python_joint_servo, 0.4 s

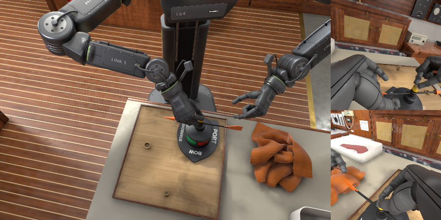R joints 86 52 -103 124 36 -40 112, 488 -47 158, 0 64 -77, 100 0 -1, 0, tips 13 31 105, 14 43 105, 5 37 62, -9 34 55, -18 32 50. L joints 97 56 -117 118 47 -8 105, 485 60 182, -14 -81 -57, -99 17 0, 24, tips 13 -14 104, 13 -64 105, 5 -36 62, -9 -33 55, -18 -33 50. Torso joints 741. Base. Camera 878 -192 842, -53 5 -85, 11 99 -1
right.servo_j([1.509, 0.903, -1.796, 2.166, 0.636, -0.692, 1.951])
right.gripper.move(0.000)
right.move_thumb(0.013, 0.031, 0.105)
right.move_index(0.014, 0.043, 0.105)
right.move_middle(0.005, 0.037, 0.062)
right.move_ring(-0.009, 0.034, 0.055)
right.move_little(-0.018, 0.032, 0.050)
left.servo_j([1.691, 0.986, -2.047, 2.067, 0.818, -0.140, 1.834])
left.gripper.move(0.024)
left.move_thumb(0.013, -0.014, 0.104)
left.move_index(0.013, -0.064, 0.105)
left.move_middle(0.005, -0.036, 0.062)
left.move_ring(-0.009, -0.033, 0.055)
left.move_little(-0.018, -0.033, 0.050)
torso.move(0.741)
base.move(0.000, 0.000, 0.000)

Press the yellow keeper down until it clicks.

right.servo_j([1.491, 0.900, -1.796, 2.159, 0.616, -0.688, 1.957])
right.move_thumb(0.014, 0.042, 0.101)
right.move_index(0.016, 0.033, 0.102)
right.move_middle(0.005, 0.037, 0.061)
right.move_ring(-0.009, 0.034, 0.054)
right.move_little(-0.017, 0.033, 0.050)
left.move_thumb(0.013, -0.013, 0.104)
